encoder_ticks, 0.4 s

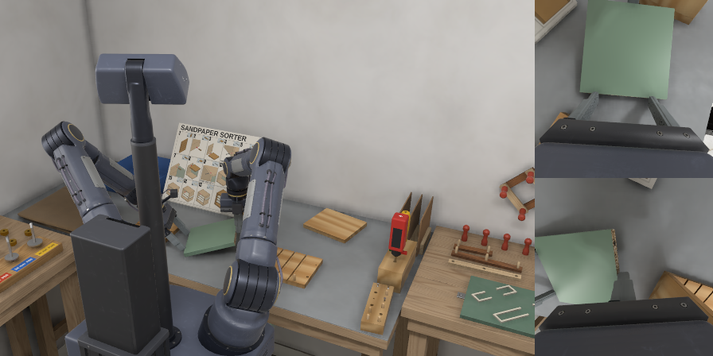R joints -29 59 7 72 -26 63 24, 502 74 64, 0 -1 -100, 41 -91 1, 0. L joints 54 34 33 114 5 29 -99, 428 245 20, 25 -56 -79, -91 -41 0, 90. Torso joints 466. Base. Camera -900 -705 1019, 81 39 -43, 43 -90 0
1718,2716,2125,2870,1753,2769,2318,0,2662,2437,2422,3350,2101,2382,921,90,466,0,0,2048

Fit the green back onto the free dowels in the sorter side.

1658,2692,2144,2804,1781,2870,2340,0,2664,2439,2423,3351,2100,2379,919,90,465,0,0,2048
